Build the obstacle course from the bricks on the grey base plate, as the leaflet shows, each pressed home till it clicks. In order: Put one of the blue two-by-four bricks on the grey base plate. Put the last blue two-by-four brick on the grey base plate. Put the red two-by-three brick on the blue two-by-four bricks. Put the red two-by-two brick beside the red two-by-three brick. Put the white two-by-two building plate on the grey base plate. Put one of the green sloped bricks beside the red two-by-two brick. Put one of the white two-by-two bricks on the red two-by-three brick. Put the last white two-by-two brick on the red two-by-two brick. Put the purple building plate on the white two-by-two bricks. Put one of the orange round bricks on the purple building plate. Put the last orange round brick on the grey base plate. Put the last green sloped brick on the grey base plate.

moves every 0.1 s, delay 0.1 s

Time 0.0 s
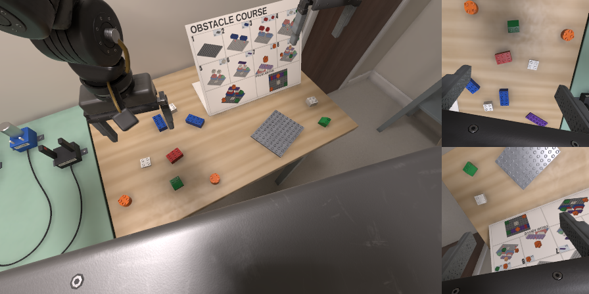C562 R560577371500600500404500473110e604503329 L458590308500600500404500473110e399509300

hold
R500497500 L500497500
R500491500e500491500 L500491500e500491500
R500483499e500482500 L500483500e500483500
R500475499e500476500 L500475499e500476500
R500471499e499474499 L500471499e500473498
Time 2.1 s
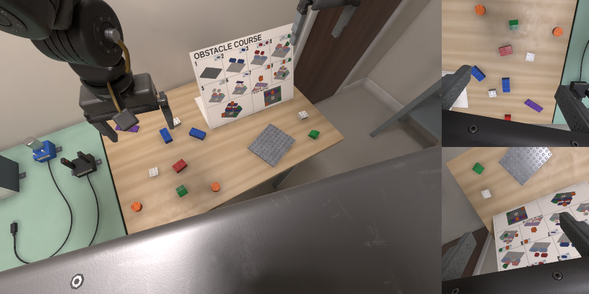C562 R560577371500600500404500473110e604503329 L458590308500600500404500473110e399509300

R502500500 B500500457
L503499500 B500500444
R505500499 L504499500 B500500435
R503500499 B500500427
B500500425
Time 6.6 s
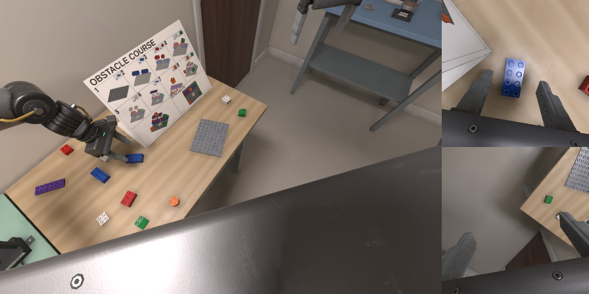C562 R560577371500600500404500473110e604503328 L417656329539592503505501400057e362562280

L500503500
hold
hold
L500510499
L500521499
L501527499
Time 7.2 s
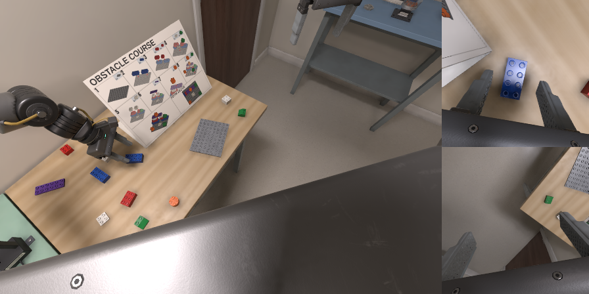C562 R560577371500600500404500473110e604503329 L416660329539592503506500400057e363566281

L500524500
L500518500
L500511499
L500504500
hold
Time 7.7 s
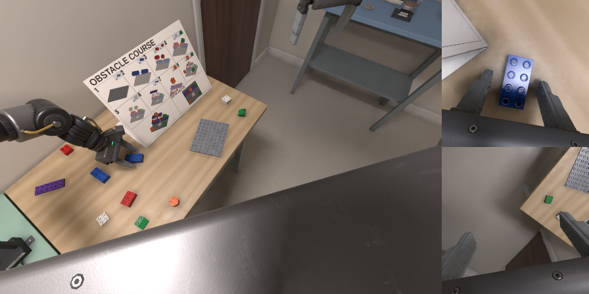C562 R560577371500600500404500473110e604503328 L417669329539592503506500400057e365570281

L500500500
L500500500500500500460
L500500500500500500460
L500500500500500500460
L500500500500500500460
L501500500500500500462
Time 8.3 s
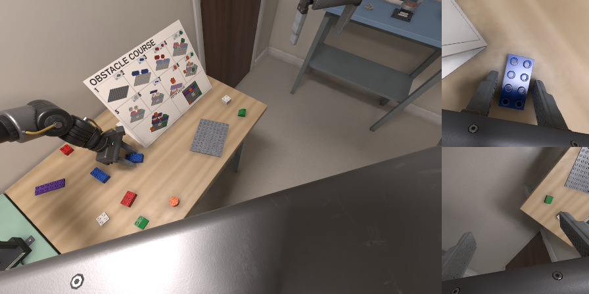C562 R560577371500600500404500473110e604503328 L417669329539592503506500400031e365570281

hold
hold
hold
L500489499500497500500
L502479498499493501500
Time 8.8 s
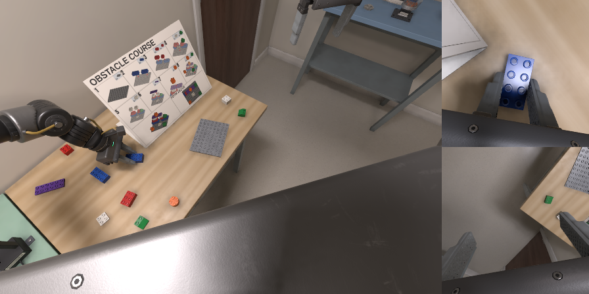C562 R560577370500600500404500473110e604503328 L417667329539592504509500400030e365570281

L514476495499488502500
L529481492498485503500
L540488495498482503500
L545493503499481503500e518503520
L545497513499480502500
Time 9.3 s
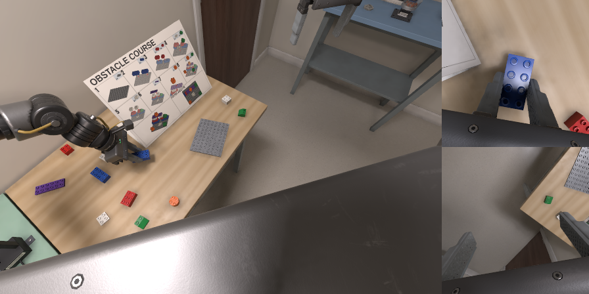C562 R560576371500600500404500473110e604503329 L431660328533594510534499406030e366568284

L544497521500480502500
L541498525500480502500
L539497528500480502500
L538497529501480501500
L537497530501480500500
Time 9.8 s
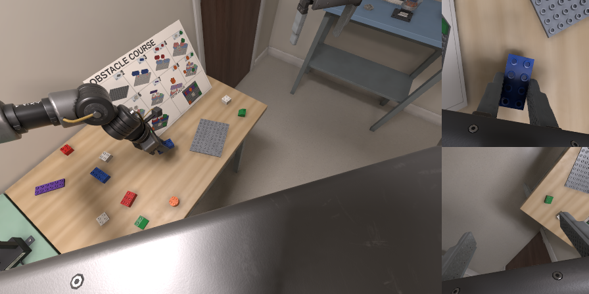C562 R560577371500600500404500473110e604503328 L453658341524595521566500425030e384571298

L537497530501480500500
L537497531502480500500
L536498531502480500500
L536498531503480499500
L536499531503481499500
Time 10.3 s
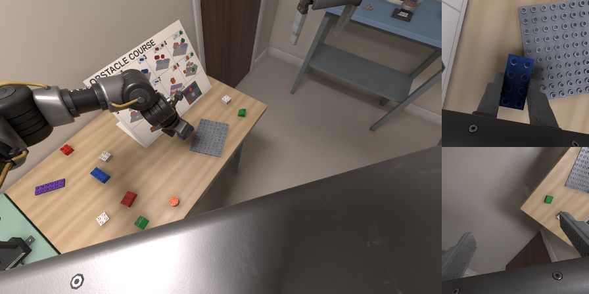C562 R560577371500600500404500473110e604503328 L469658355517594529586500449030e406574308

L536501530503481499500
L532506527503482498500
L526512522504484498500
L514517513503490499500
L505518505502495500500
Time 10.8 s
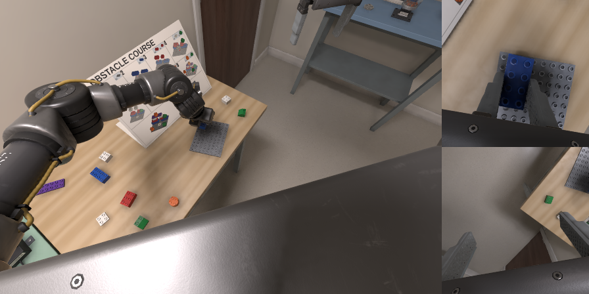C562 R560577371500600500404500473110e604503328 L484662367510592537597500475030e426579311

L499513500
hold
hold
hold
hold
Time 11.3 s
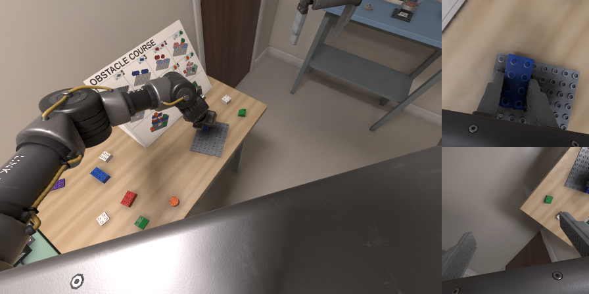C562 R560577371500600500404500473110e604503328 L484665367509592538597500477030e427581311

L499501501
L499501501
L500503501
L501504500
L501505499
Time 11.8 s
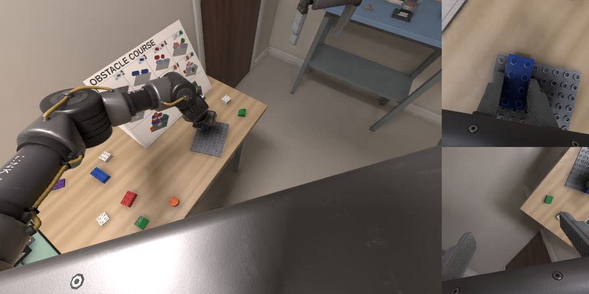C562 R560577371500600500404500473110e604503328 L484666368509592538597500477030e428581311

L500503499
L500502499
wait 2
L500503499
L500505499499500500500
L500507499
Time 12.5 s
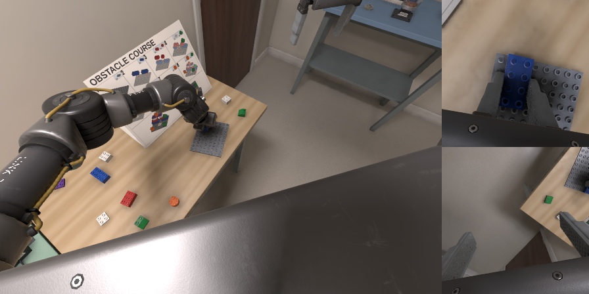C562 R560577371500600500404500473110e604503329 L484667368509592539597500477030e428582311

L500509499
L499511499
L499513499498500500500
L499513499
L500514499
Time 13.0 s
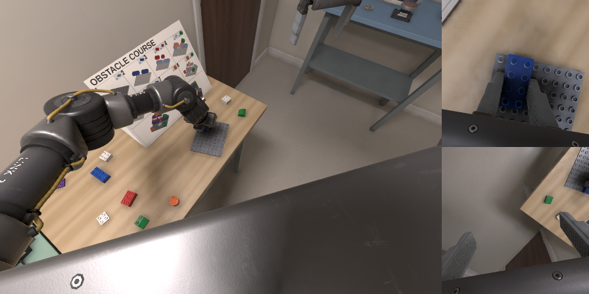C561 R560577371500600500404500473110e604503330 L484668369509592538597500477030e428582311

L500515499
hold
hold
hold
L499507499
L499501499499500500516
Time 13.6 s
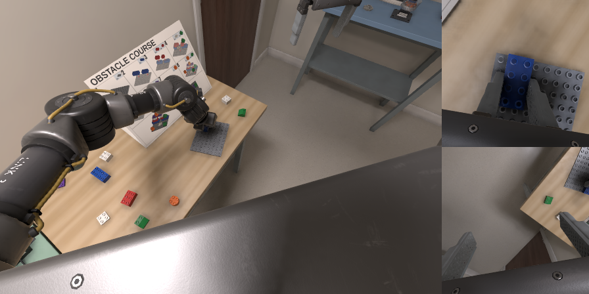C562 R560576371500600500404500473110e604503329 L484668369509592539597500477030e428582311

L500500499
hold
L500499499
L500496499
L500487500
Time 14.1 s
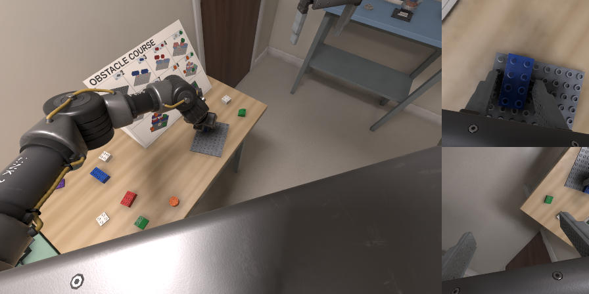C562 R560576371500600500404500473110e604503329 L484667368509592538597500477046e428582311

L497478499500499499500
L484474492498494498500
L470477483495488496504
L458484476493485496500
L452491472492483495506
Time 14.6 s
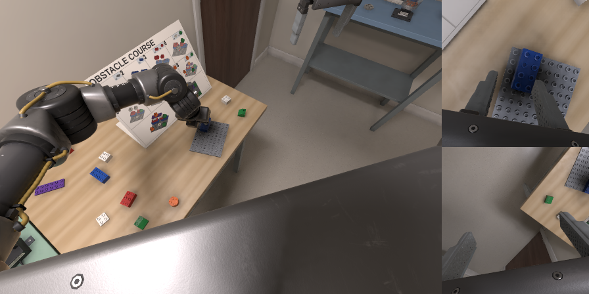C562 R560577371500600500404500473110e604503328 L474656362508594534599495490050e416578310

L450497471492483496500
L450500471492482496500e455498484
L451501471493483496500e457490485
L449501470493482497504e456487483
L450500470493482497500e459484483
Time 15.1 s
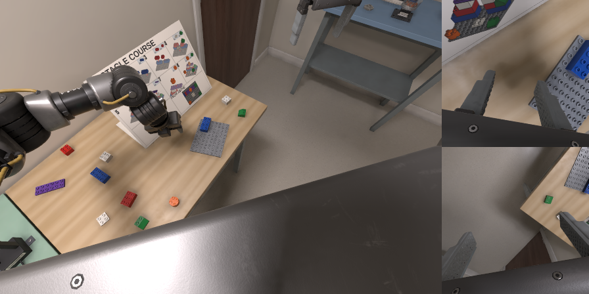C562 R560577371500600500404500473110e604503328 L450656348506597525597488520056e393575302

L449500470492482497500e460486480
L449500470492482498500e461490477
L451501471493483498500e465488477
L451501471493483499500e465486475
L451500471493482499500e466489472
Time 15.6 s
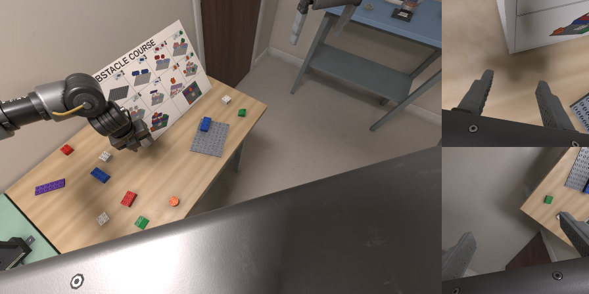C562 R560577371500600500404500473110e604503328 L425656333504599515586489550056e374569291

L451500471493482499500e467493469
L450500471494482499500
L450501471494482500500
L451502471494482500500
L455504473494484500500
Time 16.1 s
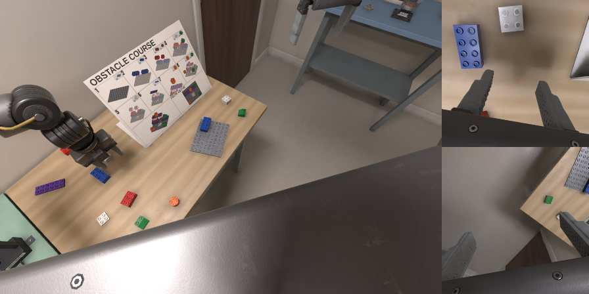C562 R560577371500600500404500473110e604503329 L400656319502600506566494575056e359566275

L461506477495486501500
L475510485496489501500
L487514493497493501500
L497511498
hold
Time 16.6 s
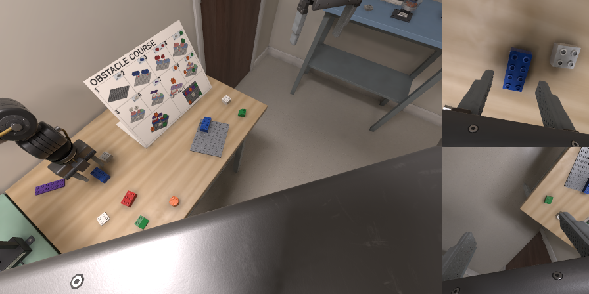C562 R560577371500600500404500473110e604503329 L389661312501600500552500585056e355568268

hold
hold
hold
L500508500500499500500
L501516501
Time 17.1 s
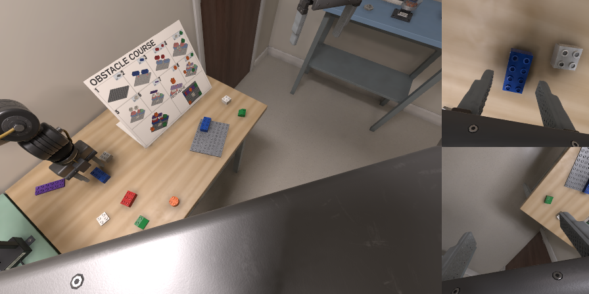C562 R560577371500600500404500473110e604503329 L389662312500600500552500585056e355568268

L501520501
L500518501
L500513500
L500508499
L500503500501500501500
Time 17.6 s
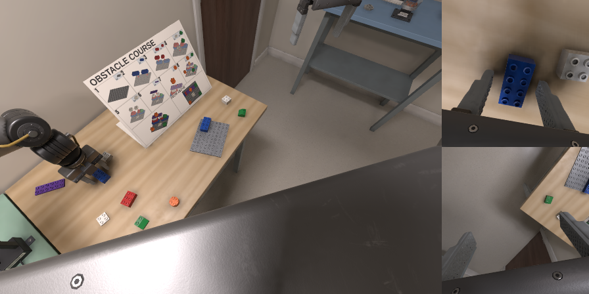C562 R560577371500600500404500473110e604503329 L389670312500600500552500586056e357573269

hold
hold
hold
L500500500500500500460
L500500499500500500460
L500500499500500500460
